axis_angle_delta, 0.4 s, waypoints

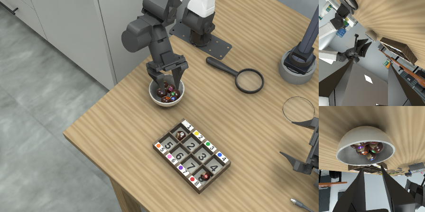R 300 -241 72, 34 60 -72, -87 49 0, 37. L 274 103 117, 3 -96 -27, 86 16 -48, 75. Camera 819 168 1093, -38 -34 -86, -60 80 -4

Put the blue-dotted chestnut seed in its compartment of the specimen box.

right position: 0.6 1.2 -3.7; rotation: -0.02 -0.04 1.00 6.1; gripper: 3.3
left position: 0.0 0.0 0.0
